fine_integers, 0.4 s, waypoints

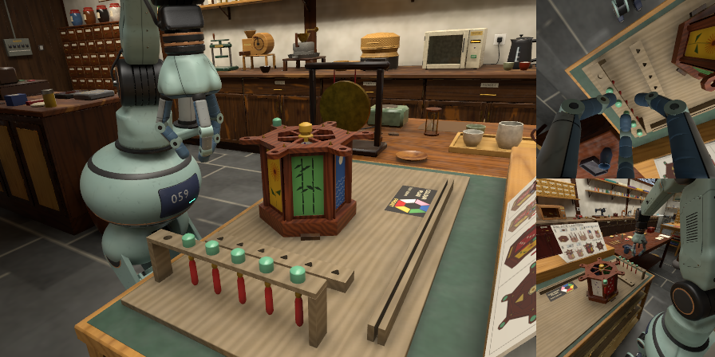R 377 -232 1045, 0 0 -100, 86 51 0, 31, tips 0 -24 146, 20 12 146, -20 12 146. Base. Camera 802 -658 1212, -53 77 -36, 84 54 -6
37659,-23238,104488,-15516,-27266,-43,3094,0,-2369,14620,2001,1197,14644,-2024,1174,14641,0,0,0

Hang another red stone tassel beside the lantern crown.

38642,-29034,98619,-15562,-27317,80,3082,0,-2379,14619,2067,1255,14656,-2032,1181,14636,-4,1,0
